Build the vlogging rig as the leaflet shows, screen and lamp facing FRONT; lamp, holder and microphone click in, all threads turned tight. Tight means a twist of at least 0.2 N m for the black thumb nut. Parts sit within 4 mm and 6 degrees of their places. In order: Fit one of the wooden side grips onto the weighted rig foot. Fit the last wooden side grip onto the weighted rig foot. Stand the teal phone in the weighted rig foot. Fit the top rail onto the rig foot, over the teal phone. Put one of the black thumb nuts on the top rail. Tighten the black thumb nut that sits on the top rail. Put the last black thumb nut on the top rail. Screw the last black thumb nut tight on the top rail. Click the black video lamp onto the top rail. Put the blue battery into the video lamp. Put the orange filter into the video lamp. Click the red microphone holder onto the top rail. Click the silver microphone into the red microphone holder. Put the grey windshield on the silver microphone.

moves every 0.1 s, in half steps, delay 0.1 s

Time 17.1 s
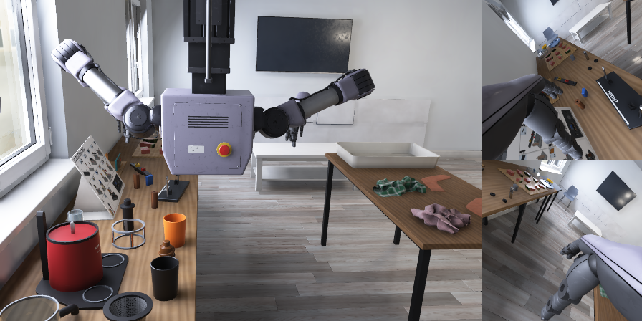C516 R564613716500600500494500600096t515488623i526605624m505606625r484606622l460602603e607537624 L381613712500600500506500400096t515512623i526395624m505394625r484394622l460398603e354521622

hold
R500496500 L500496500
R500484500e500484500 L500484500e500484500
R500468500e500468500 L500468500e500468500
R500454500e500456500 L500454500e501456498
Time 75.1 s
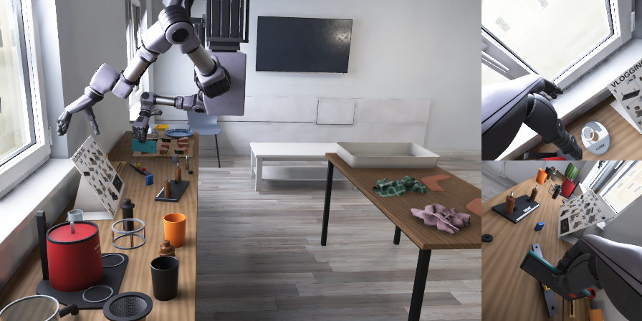C516 R375644829500600500490500400002t515537624i521555626m505555625r488543556l472540551e452589835 L361585615500600500600500506096t515512623i526395624m505394625r484394622l460398603e450493588

R537486510500460500500
R523490508500476500500
hold
R503498500
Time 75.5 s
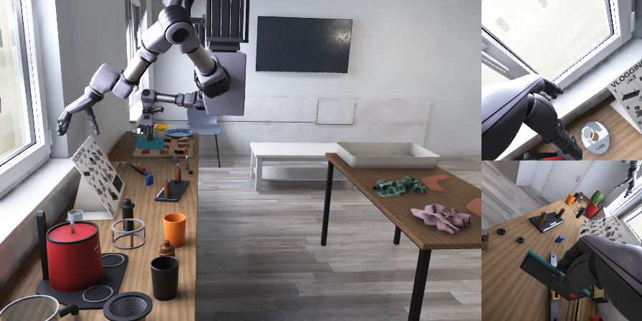C516 R382641831499600500515500401002t515537624i521555626m505555625r488543556l472540551e452587837 L361585615500600500600500506096t515512623i526395624m505394625r484394622l460398603e450493588

R500500500500500497500
hold
hold
hold
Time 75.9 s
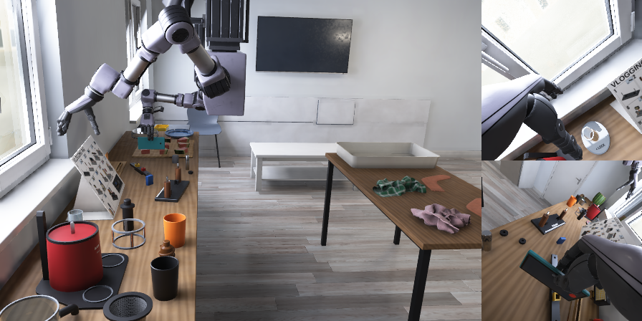C516 R382641831500600500516500401002t515537624i521555626m505555625r488543556l472540551e452587836 L361585615500600500600500506096t515512623i526395624m505394625r484394622l460398603e450493588

B499500502
B495500507
B489499515
B483497523
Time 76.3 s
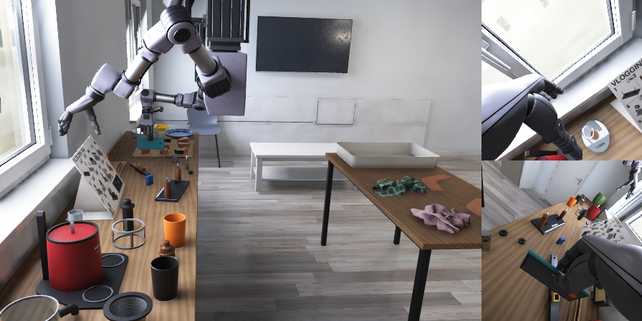C516 R381641830500600500517500401002t515537624i521555626m505555625r488543556l472540551e451587836 L363585614500600500600500508096t515512623i526395624m505394625r484394622l460398603e452493588

B477496531
B472495539
B466495546
B462493553
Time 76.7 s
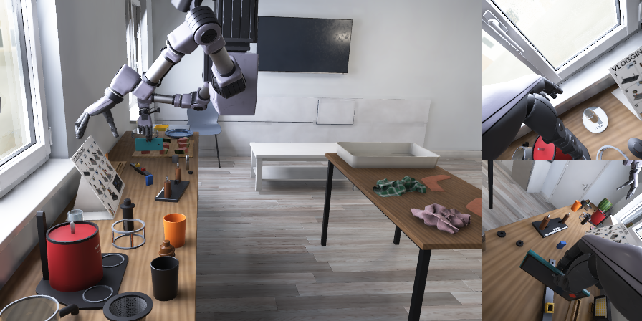C516 R380641820501600500528500404002t515537624i521555626m505555625r488543556l472540551e449587834 L387585603500600500598500519096t515512623i526395624m505394625r484394622l460398603e479493588

B458492559
R500498500 B454491564
B449490570
B446489575
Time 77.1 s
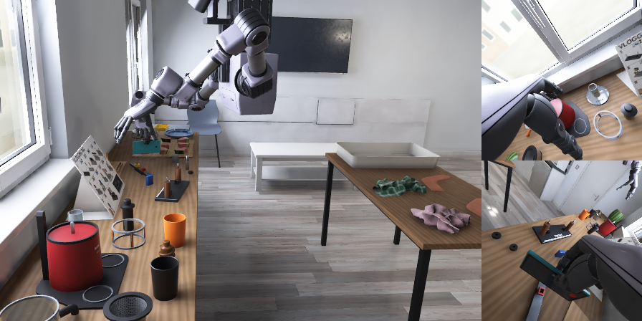C516 R380641804501600500545500411002t515537624i521555626m505555625r488543556l472540551e445587831 L428585593500600500593500537096t515512623i526395624m505394625r484394622l460398603e521493595

R499498503499500503500 B444489578
B442488581
B440487584
B439487586
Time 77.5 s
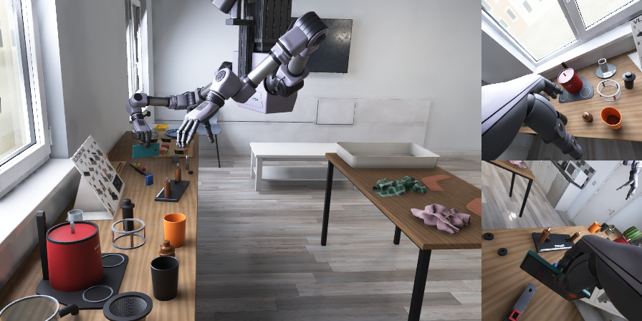C516 R384641787500600500562500422002t515537624i521555626m505554625r488543556l472540551e443587828 L473585590500600500584500555096t515512623i526395624m505394625r484394622l460398603e558493608

B438487587
B439487585
B439487584
R500498500500500500500 B441488583
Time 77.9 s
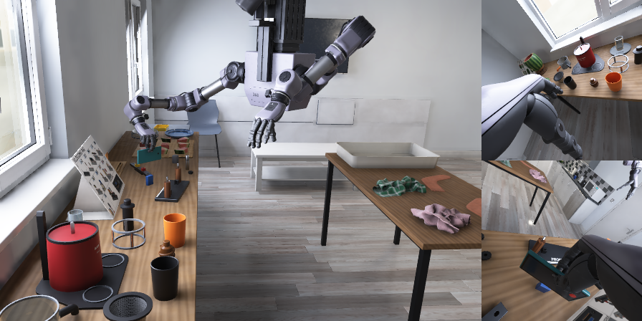C516 R394641766500600500582500443002t515537624i521555626m505554625r488543556l472540551e439587820 L535585601499600500565500576096t515512623i526395624m505394625r484394622l460398603e617493647

B442488581
B443488580
B446489574
B449490572
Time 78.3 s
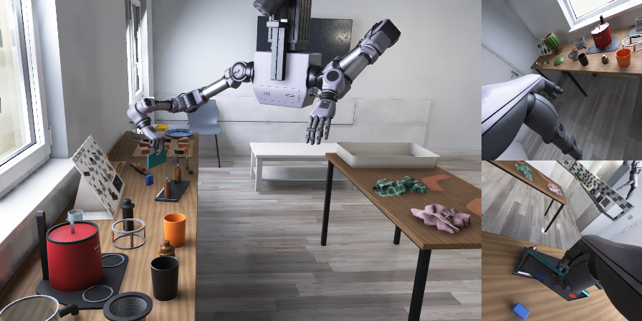C516 R405641752500600500592500460002t515537624i521555626m505554626r488543556l472540551e438587815 L577585620499600500548500588096t515512623i526395624m505394625r484394622l460398603e643493676

B453491566
B457492560
B461493554
B467494546
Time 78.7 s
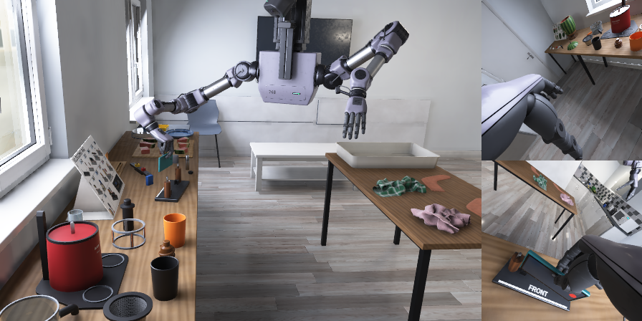C516 R418641743500600500598500479002t515537624i521555626m505554626r488543556l472540551e438587810 L611585644500600500531500595096t515512623i526395624m505394625r484394622l460398603e667493714

B472495539
B477496532
B483497523
B488498516
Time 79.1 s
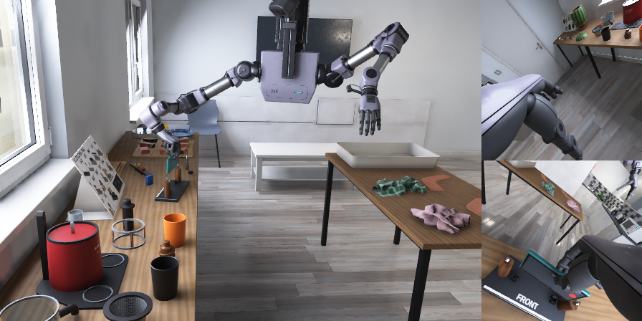C516 R426641737500600500599500490002t515537624i521555626m505554625r488543556l472540551e438587807 L629585663500600500519500598096t515512623i526395624m505394625r484394622l460398603e678493742

Ri499484493 B495500508
hold
hold
hold
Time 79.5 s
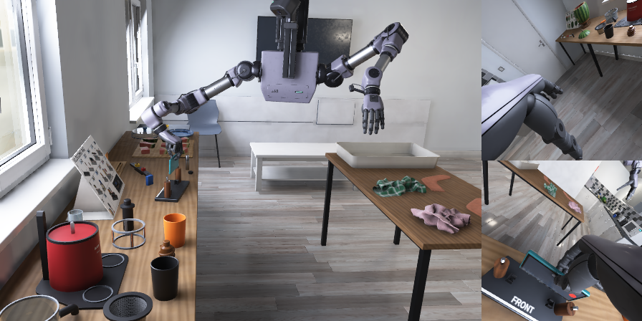C516 R427641736500600500600500491002t515537624i521555626m505554626r488543556l472540551e439587806 L632585664500600500518500598096t515512623i526395624m505394625r484394622l460398603e679493745

hold
hold
R496520503
R494542503501498498500
R493560505502496496500
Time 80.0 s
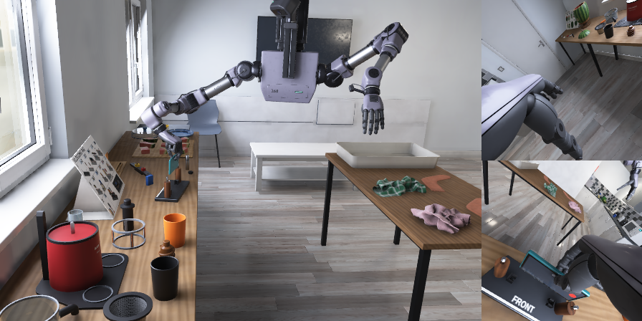C516 R427644737500600500600500491002t515537624i521555626m505554625r488543556l472540551e440590805 L631585665500600500518500598096t515512623i526395624m505394625r484394622l460398603e679493745

R492564502
R495556502501498498500
R497544501
R498522499
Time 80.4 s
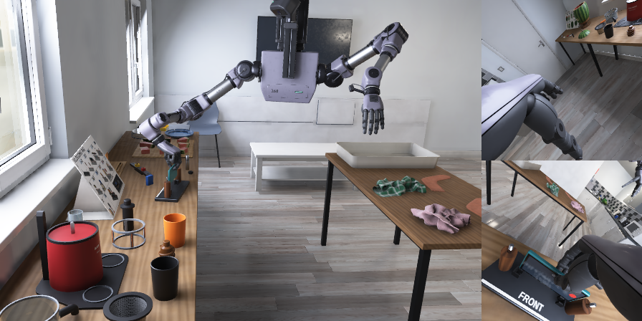C516 R426655738503600501600497493002t515537624i521555626m505554626r488543556l472540551e445595800 L632585665500600500518500598096t515512623i526395624m505394625r484394622l460398603e679493745

hold
R500498500
hold
hold
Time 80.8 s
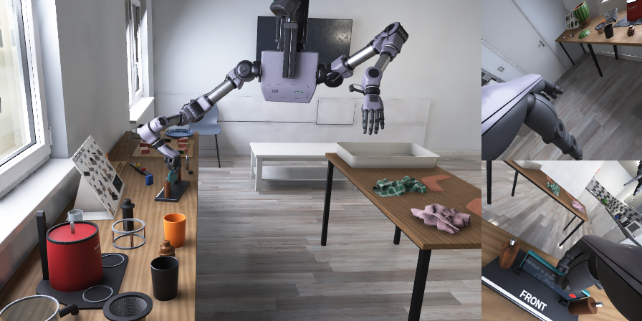C516 R425658738502600501600498493002t515537624i521555626m505554625r488543556l472540551e446597799 L632585665500600500518500598096t515512623i526395624m505394625r484394622l460398603e679493745

R498504499501500503500
R498508499
R501510498
R498508499
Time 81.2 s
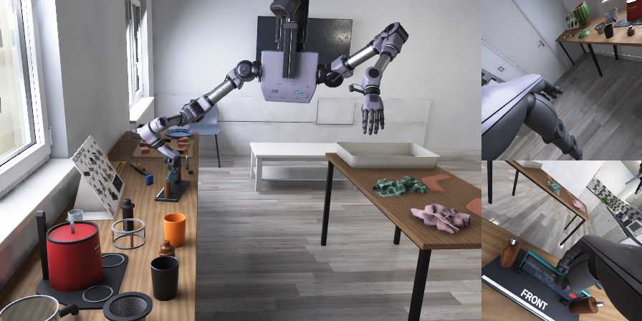C516 R425660738501600501600499493002t515537624i521555626m505554625r488543556l472540551e447598798 L632585665500600500518500598096t515512623i526395624m505394625r484394622l460398603e679493745

R498510499
R500510500
Rt503526489
hold
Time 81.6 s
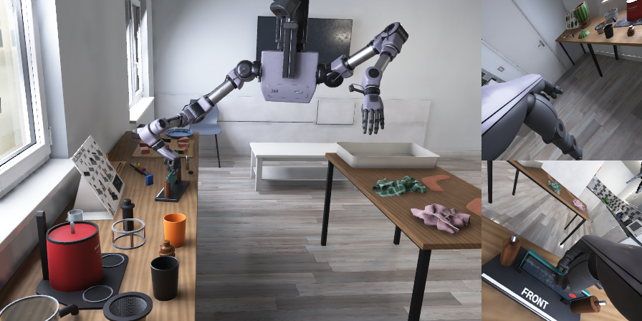C516 R425661737501600501600499494002t515537624i521555625m505554625r488543556l472540551e447598797 L631585665500600500518500598096t515512623i526395624m505394625r484394622l460398603e679493745

hold
R502502501
R502498501
R502494501
R500492500
R500492500
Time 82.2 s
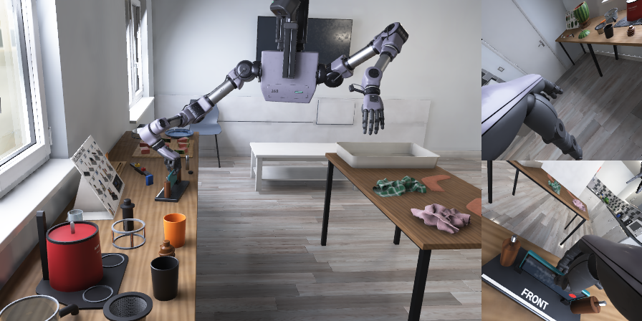C516 R425660738501600501600499493002t515537624i521555625m505554625r488543556l472540551e447598798 L632585665500600500518500598096t515512623i526395624m505394625r484394622l460398603e679493745

hold
hold
hold
R498500499
R498502499
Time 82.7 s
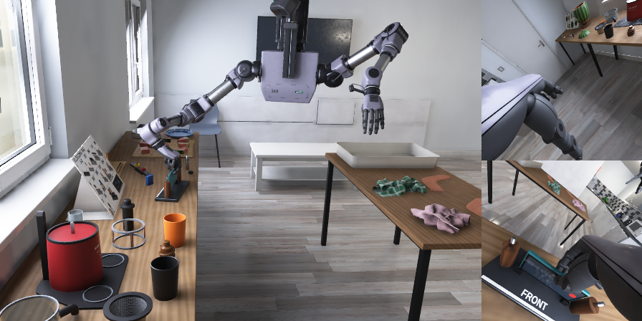C516 R425660738501600501600499493002t515537624i521555625m505554625r488543556l472540551e447597798 L632585665500600500518500598096t515512623i526395624m505394625r484394622l460398603e679493745

R498504499
R500506500
R500508500
R500510500
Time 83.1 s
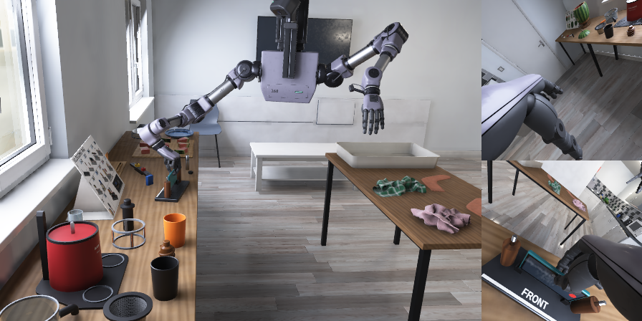C516 R425661737501600501600499494002t515537624i521555625m505554625r488543556l472540551e447598797 L632585665500600500518500598096t515512623i526395624m505394625r484394622l460398603e679493745

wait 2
R502504501
R502498501
R502494501
R500492500
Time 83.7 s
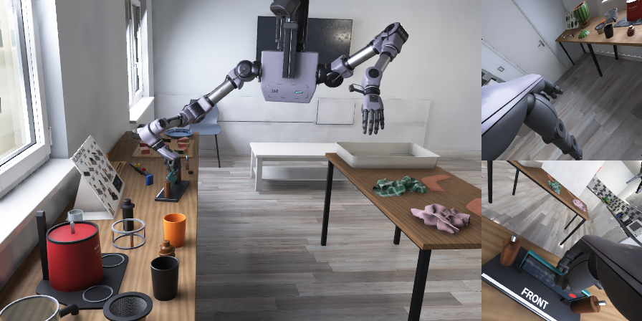C516 R425661737501600501600499494002t515537624i521555625m505554625r488543556l472540551e447598797 L632585665500600500518500598096t515512623i526395624m505394625r484394622l460398603e679493745

hold
R500496500
hold
hold
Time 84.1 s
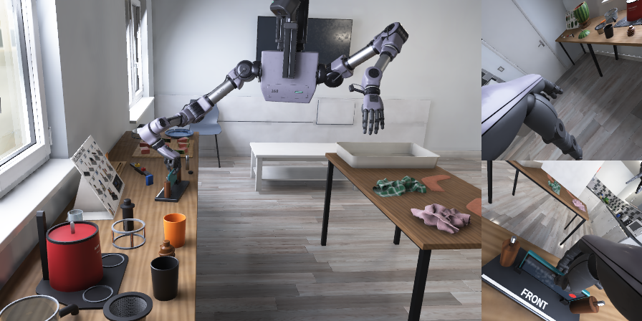C516 R425660738501600501600499493002t515537624i521555625m505554625r488543556l472540551e447597798 L632585665500600500518500598096t515512623i526395624m505394625r484394622l460398603e679493745

R500500500501500498500
hold
R500504500
R500506500
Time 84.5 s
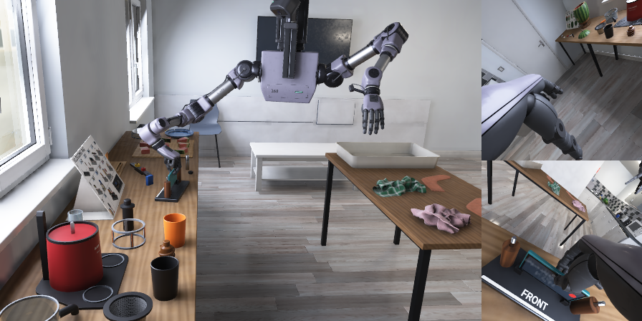C516 R425660738502600501600498493002t515537624i521555625m505554625r488543556l472540551e447597797 L632585665500600500518500598096t515512623i526395624m505394625r484394622l460398603e679493745

R500510500
R500510500
R500508500
hold
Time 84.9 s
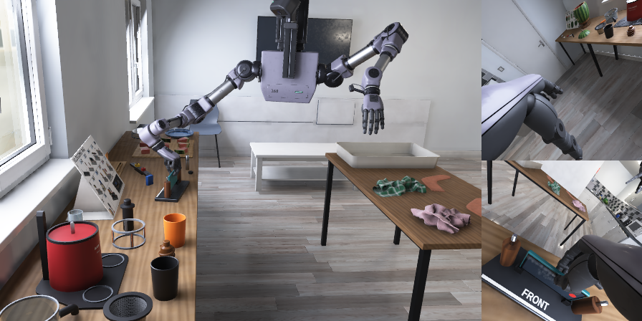C516 R425662737502600501600498493002t515537624i521555625m505554625r488543556l472540551e448598796 L632585665500600500518500598096t515512623i526395624m505394625r484394622l460398603e679493745

hold
R500498500
hold
R500500500
R498508499500500504500
R500516500
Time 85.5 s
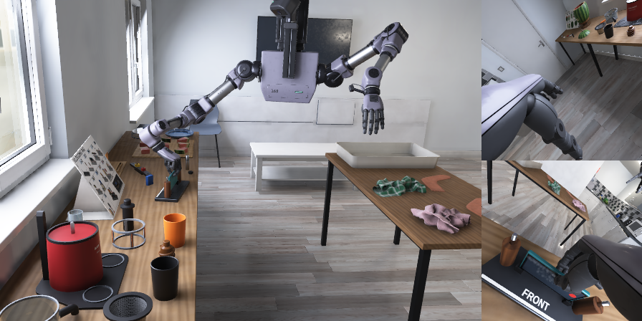C516 R425662738502600502600498493002t515537624i521555625m505554625r488543556l472540551e448599796 L632585665500600500518500598096t515512623i526395624m505394625r484394622l460398603e679493745

R500518500500500504500
R500514500
hold
hold
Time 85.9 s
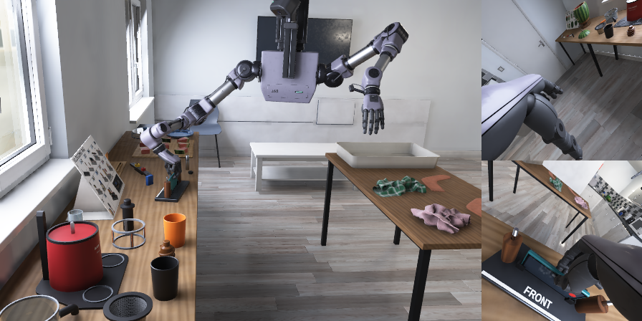C516 R426666738499600501600501493003t515537624i521555625m505554625r488543556l472540551e449600796 L632585665500600500518500598096t515512623i526395624m505394625r484394622l460398603e679493745

hold
Rt501514496i499492497m500493497
Rt501500500i500499500m500499500
R500498500t500499500i500501500m500501500
R500496500
R500478500t500500499i500501499m500501499
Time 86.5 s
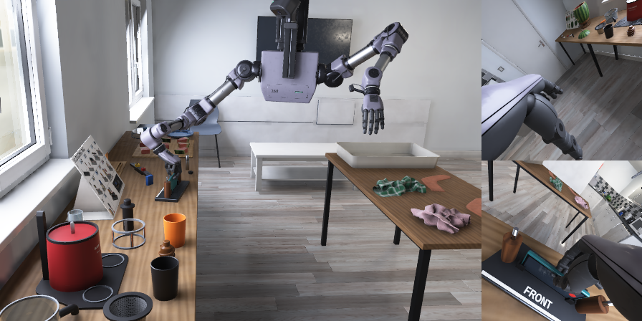C516 R426666738499600501600501493006t515534625i521556626m505556626r488543556l472540551e449600796 L632585665500600500518500598096t515512623i526395624m505394625r484394622l460398603e679493745

R497458501500504500500i500501500m500501500
R486450501500518500500t500496500i501505500m500505500
R474454506500534500500t500492500i501509500m500509500r500498504l500499504
R463468509498550499500i501509500m500510500r500499505l501497505
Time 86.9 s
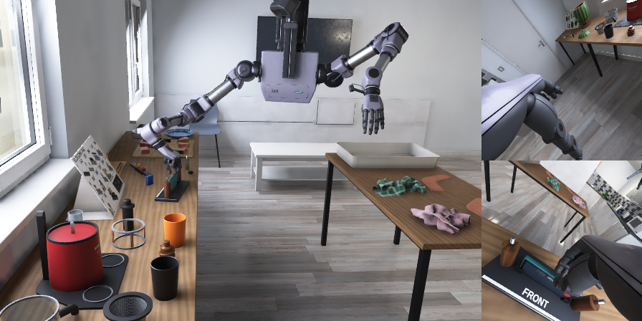C516 R424658738499600502599501485011t515533624i522559625m505559626r488543556l472540551e444594803 L632585665500600500518500598096t515512623i526395624m505394625r484394622l460398603e679493745

R458482511498558499500r500499505l501498506
R454494509498560499500m500503500r500499506l500499505
R454502509498560499500
R453506511500562500500r500499504l500500502
